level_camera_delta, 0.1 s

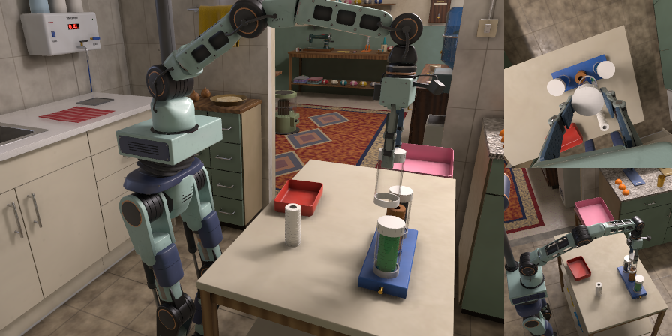R 320 333 889, -3 100 -6, -49 -7 -87, 58. Base. Camera 627, -1 37 93, 100 2 0

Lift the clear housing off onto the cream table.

R457517505499505501491 B500500500
